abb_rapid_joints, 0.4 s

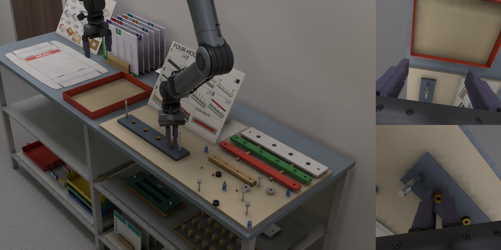R joints -14 40 -71 97 -1 -61 19, 32 -193 66, -6 -10 -99, -85 53 0, 15. L joints -44 78 -43 139 -4 -57 -5, 41 291 266, 0 0 -100, 100 0 0, 94. Torso joints 735. Base. Camera -1023 -1422 1145, 58 62 -53, 74 -67 2
T_ROB_R: MoveAbsJ [-13.8,40.4,-71.2,97.2,-1.3,-61.5,19.2], vmax, fine, tool0;
T_ROB_R: g_MoveTo 14.8;
T_ROB_L: MoveAbsJ [-43.8,78.1,-43.3,138.6,-3.9,-57.0,-5.4], vmax, fine, tool0;
T_ROB_L: g_MoveTo 94.0;
Set_torso [735.4];
Set_base [0.0,0.0,0.0];

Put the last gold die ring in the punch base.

T_ROB_R: MoveAbsJ [-13.7,39.3,-70.9,95.5,-1.8,-61.4,19.2], vmax, fine, tool0;
T_ROB_R: g_MoveTo 0.0;
T_ROB_L: MoveAbsJ [-43.9,78.2,-43.2,138.6,-3.9,-56.9,-5.4], vmax, fine, tool0;
Set_base [0.0,0.1,0.0];
